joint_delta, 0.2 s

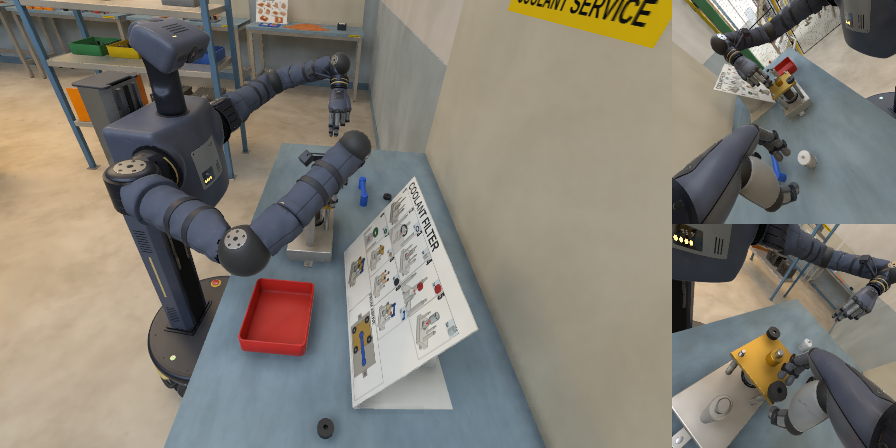R joints 88 28 -66 88 116 -89 -50, 480 -38 1004, 0 0 -100, -41 91 0, 39, tips 15 20 124, 24 75 125, 6 73 125, -10 40 66, -22 39 59. L joints 116 77 -93 100 129 -87 -51, 429 336 1043, 0 0 -100, -18 98 0, 38, tips 15 -21 124, 23 -73 125, 6 -73 125, -10 -40 66, -22 -39 59. Torso joints 588. Base. Camera 571 -768 1497, -7 78 -62, 99 14 6

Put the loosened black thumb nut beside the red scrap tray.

R510555480596441603691499t500499500i500499500m499500500r500500500l500500500 L498502499502499502498501t500499500m500501499r500500499l500500500 T502 B500500500
